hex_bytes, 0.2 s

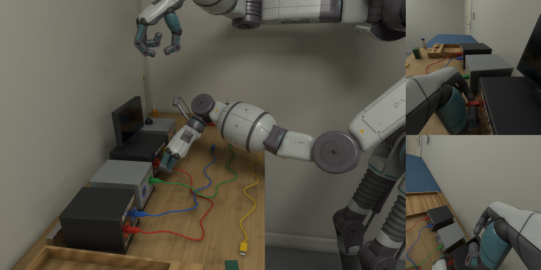R -126 173 883, 1 100 1, -93 1 -37, 11, tips 24 36 133, 26 80 135, 9 54 92. L -157 554 911, -56 82 7, 12 -1 99, 1, tips 24 -41 133, 27 -70 136, 9 -55 92. Base. Camera 594, -1 43 90, 100 3 0

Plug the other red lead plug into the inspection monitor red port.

800800800800800800E8F800800800800800800800800800800800800800800800FFF82772578E82E8CA77880080E7D8800800800
